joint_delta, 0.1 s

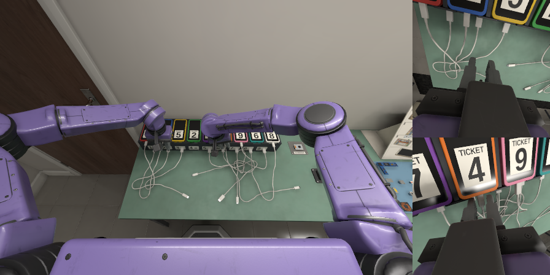R joints 93 10 57 81 -70 -91 100, 529 -93 888, 14 -36 -92, -2 -93 36, 21. L joints 104 44 60 106 72 80 -146, 480 183 952, -1 0 -100, -1 -100 0, 22. Torso joints 832. Base. Head 0 55. Camera 123 0 1537, 57 0 -82, 0 -100 0

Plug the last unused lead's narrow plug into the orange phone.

R501500500501501500501505 L499499500499500500499500 B500500500
